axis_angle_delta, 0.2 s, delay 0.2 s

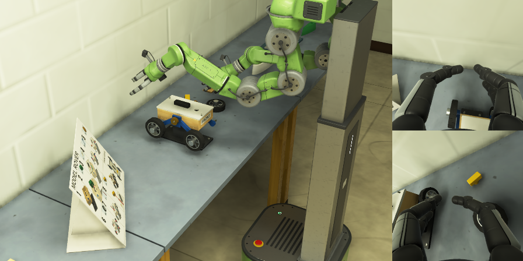R 499 -21 126, 68 39 -62, 4 -87 -50, 19, tips 18 -37 147, 18 -3 139, -18 61 147, -18 -61 147. L 648 323 260, 76 10 -64, 13 -99 0, 19, tips 18 38 146, 18 2 139, -18 -61 146, -18 61 147. Base. Camera -595 1952 1293, 43 -73 -53, -86 -51 0

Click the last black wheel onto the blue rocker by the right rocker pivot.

right position: -2.4 -4.2 -3.3; rotation: -0.83 -0.35 0.44 30.7; thumb: 0.0 -0.1 0.0; index: 0.0 0.1 0.0; middle: 0.0 0.0 0.0; ring: 0.0 0.0 0.0
left position: 0.0 0.0 0.0; gripper: 2.0; thumb: 0.0 0.0 0.0; index: 0.0 0.0 0.0; middle: 0.0 -0.1 0.0; ring: 0.0 0.0 0.0
base: 0.0 0.0 0.0
